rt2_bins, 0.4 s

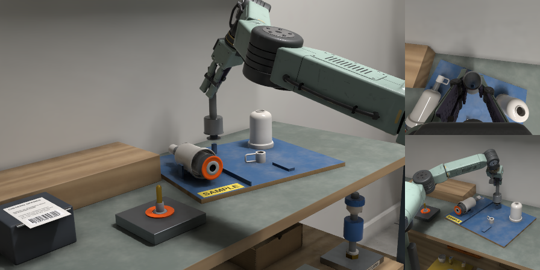R 878 -386 202, 56 -11 -82, -18 -98 0, 19. Camera 248 769 421, 48 -84 -26, -87 -49 -4

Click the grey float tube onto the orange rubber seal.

0 128 128 133 128 128 128 255
